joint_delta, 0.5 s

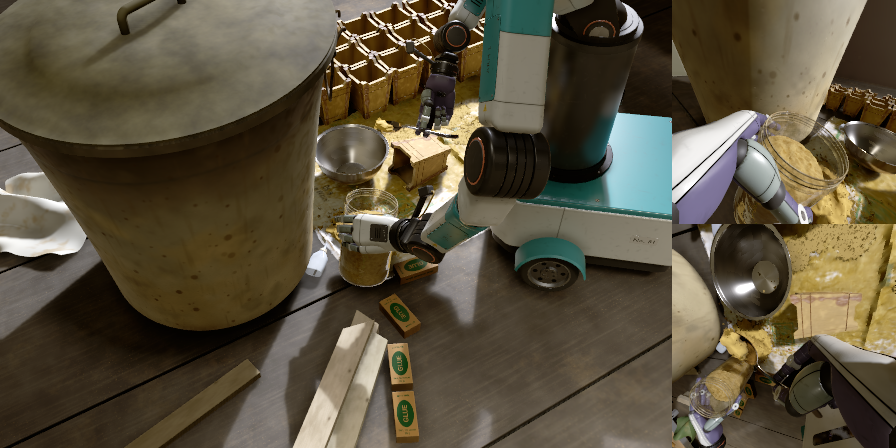R joints 21 46 -62 99 68 -18 107, 302 -43 205, 6 99 -14, 9 -14 -99, 0, tips 16 41 121, 24 54 121, 6 55 122, -8 29 64, -17 31 56. L joints 20 48 -63 77 59 31 35, 378 209 145, 19 -69 -70, -98 -18 -8, 93, tips 13 11 120, 22 -113 114, 3 -106 122, -13 -104 119, -28 -97 101. Torso joints 6. Camera 183 1193 1204, 18 -67 -72, -98 -22 -4

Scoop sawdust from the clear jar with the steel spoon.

R501500499499502501497500t501512495i498493498m500496498r500500499l500500501 L605488357339371646831498t499496500i500499500m501508502r500500500l500500500
